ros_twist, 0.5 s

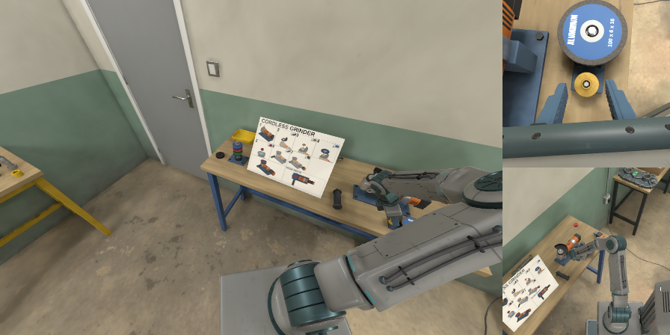R 284 -503 53, -22 -52 -83, -92 39 0, 47. Base. Camera 5 138 703, 71 -10 -70, -14 -99 0

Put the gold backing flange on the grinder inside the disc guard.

twist: {linear: {x: -0.009, y: -0.022, z: -0.033}, angular: {x: 0.00, y: 0.00, z: 0.00}}
gripper: {position: 0.047}
cmd_vel: {linear: {x: 0.001, y: 0.000}, angular: {z: 0.001}}
